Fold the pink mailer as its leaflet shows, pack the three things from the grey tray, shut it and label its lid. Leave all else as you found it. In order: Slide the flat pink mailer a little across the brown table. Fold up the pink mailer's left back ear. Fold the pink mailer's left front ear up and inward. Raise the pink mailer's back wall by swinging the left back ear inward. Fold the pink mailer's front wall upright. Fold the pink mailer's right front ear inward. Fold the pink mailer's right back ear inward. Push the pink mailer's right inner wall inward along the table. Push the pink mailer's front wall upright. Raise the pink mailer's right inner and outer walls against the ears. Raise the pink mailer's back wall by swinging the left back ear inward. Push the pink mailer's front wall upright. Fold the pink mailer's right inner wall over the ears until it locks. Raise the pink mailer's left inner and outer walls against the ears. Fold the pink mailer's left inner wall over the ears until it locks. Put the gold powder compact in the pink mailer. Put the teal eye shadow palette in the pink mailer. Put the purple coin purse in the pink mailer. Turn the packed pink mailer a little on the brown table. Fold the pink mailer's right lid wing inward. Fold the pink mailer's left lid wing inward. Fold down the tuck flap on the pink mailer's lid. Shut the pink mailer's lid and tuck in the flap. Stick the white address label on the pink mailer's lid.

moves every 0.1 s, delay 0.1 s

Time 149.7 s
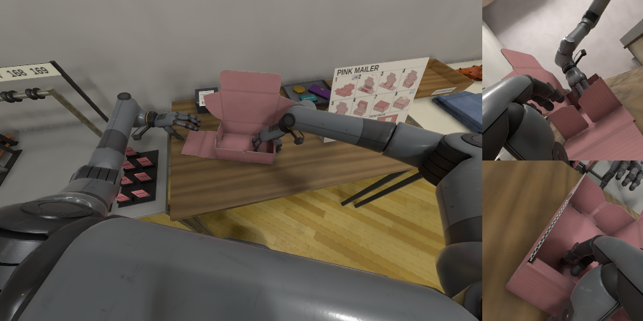C558 R530643355511599500402511517075t517508624i529602623m506596623r484587621e601562288 L444632369569573497427569503096t517513621i529394623m506393625r482392621e409596292 E512558

Rt500501500
Rt500501500m500493502
Rt500500501i499493502 L501504502
L501506502
L502507502
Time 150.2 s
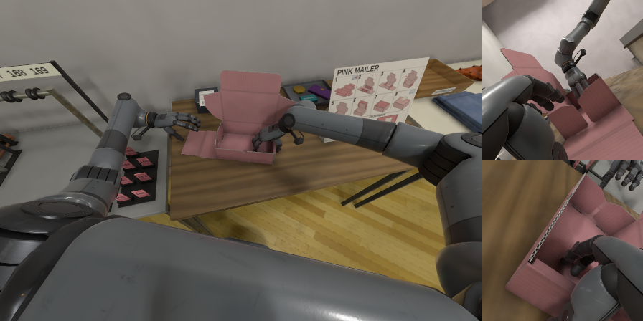C558 R530643355511599500402511517076t517506624i529602623m506596623r484587621e601562288 L443633369569573497427569503096t517513621i529394623m506393625r482392621e409596292 E512558

Rt500503500i499492502 L502507502
Rt501507500i499490502m500491502 L501507502
L501502503
hold
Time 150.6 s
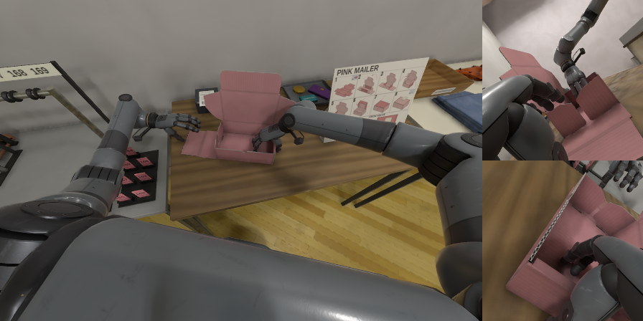C558 R530643355511599500402511518075t517508624i529602623m506596623r484587621e601563288 L443634369568573497427568503096t517512622i529394623m506393625r482392621e409597292 E512558

hold
L501501502
hold
hold
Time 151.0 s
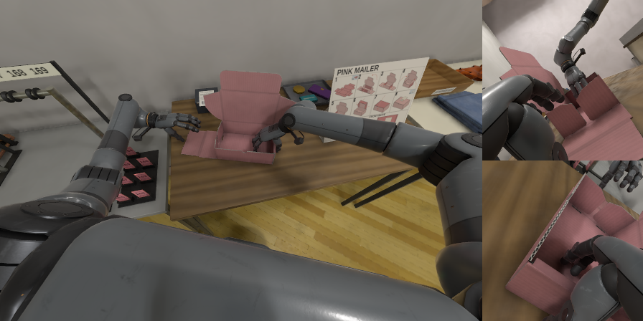C558 R530643355511599500402511517073t517510624i529602623m506596623r484587621e601562288 L444634369568573497427569503096t517513622i529394623m506393625r482392621e409597292 E512558

L509502501
L517502499
L517502499
Rt500501500i499491502m500492502 L513502500
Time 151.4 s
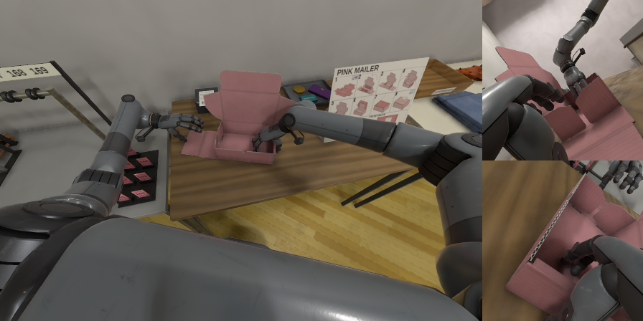C558 R531643355511599500402511517073t517510624i529602623m506596623r484587621e601562288 L448633368568573497427568503096t517514621i529394623m506393625r482392621e410598290 E512558

Rt500499500 L509501501t501497501
Rt500498500i499492502 L507499502
Rt500498500m500493502 L506495502t502493503
Ri499493502 L506493502t503491503
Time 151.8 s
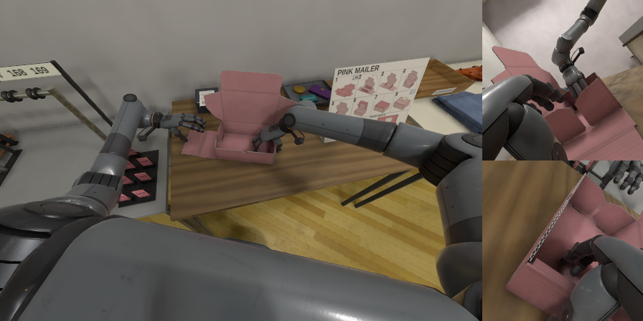C558 R531643354511599500402511517075t517507624i529602624m506596623r484587621e601562288 L449633367567574497426568503096t515519619i529394623m506393625r482392621e410599289 E512558

L505496502t503489504
Rt500502500i499492502 Lt503487504
Rt500504500i499491502m500492502 Lt503486505
Rt500505500 Lt503485505
Lt504484505
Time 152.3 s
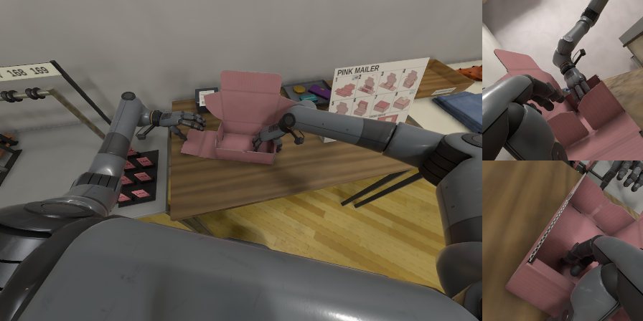C558 R531643355511599500402511517074t517508624i529602624m506596623r484587621e601562288 L450631367567574497426568503096t516519619i529394623m506393625r482392621e409599288 E512558

Rt500501500i499492501 L506500502t504483505
Rt500499500 L509492502t504482506
Rt500498500i499493501m500493501 L514483501t504480506
L518478500
